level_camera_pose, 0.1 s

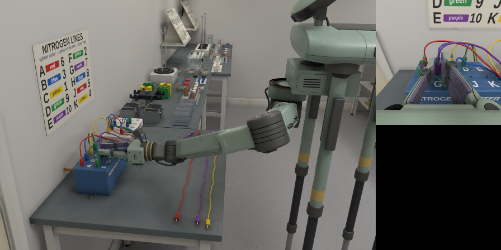R -283 542 1065, -99 5 13, 13 0 99, 12. Base. Camera 1443, 0 38 92, 100 -1 0
R429635516401505513513500599012 B500500500

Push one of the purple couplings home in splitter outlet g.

R429638516401505513513500599000
